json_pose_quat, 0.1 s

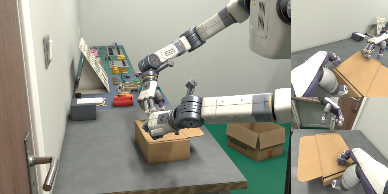R 472 -80 94, -34 21 -92, 54 84 -1, 52, tips 15 14 125, 24 80 125, 7 80 124, -10 41 66, -21 39 60. L 487 162 127, -21 -68 -70, -94 34 -6, 68, tips 14 -5 125, 24 -89 126, 6 -88 126, -10 -40 66, -21 -39 60. Base. Camera 644 1303 582, -8 -95 -28, -100 9 -2
{"right": {"position": [0.472, -0.080, 0.094], "rotation": [0.196, -0.277, -0.939, -0.053], "gripper": 0.052, "thumb": [0.015, 0.014, 0.125], "index": [0.024, 0.080, 0.125], "middle": [0.007, 0.080, 0.124], "ring": [-0.010, 0.041, 0.066], "little": [-0.021, 0.039, 0.060]}, "left": {"position": [0.487, 0.162, 0.127], "rotation": [0.300, 0.518, -0.763, 0.244], "gripper": 0.068, "thumb": [0.014, -0.005, 0.125], "index": [0.024, -0.089, 0.126], "middle": [0.006, -0.088, 0.126], "ring": [-0.010, -0.040, 0.066], "little": [-0.021, -0.039, 0.060]}, "base": [0.000, 0.000, 0.000]}

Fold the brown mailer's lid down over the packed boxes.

{"right": {"position": [0.471, -0.081, 0.086], "rotation": [0.197, -0.276, -0.940, -0.039], "gripper": 0.053, "index": [0.024, 0.081, 0.125], "middle": [0.006, 0.082, 0.126]}, "left": {"position": [0.489, 0.163, 0.126], "rotation": [0.287, 0.517, -0.778, 0.214], "gripper": 0.069, "thumb": [0.015, -0.005, 0.124], "index": [0.024, -0.090, 0.126], "middle": [0.005, -0.088, 0.125]}}
